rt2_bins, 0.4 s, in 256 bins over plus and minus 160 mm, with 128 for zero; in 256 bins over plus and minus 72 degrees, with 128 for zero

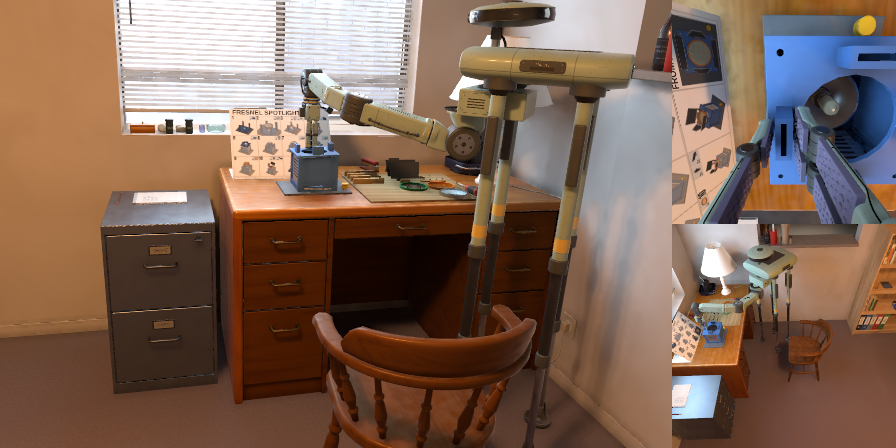R 846 -111 172, 0 0 -100, -67 75 1, 20. Base. Camera -252 1900 576, 41 -86 -31, -89 -45 5

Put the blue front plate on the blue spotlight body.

0 128 128 128 128 128 128 254 128 128 128
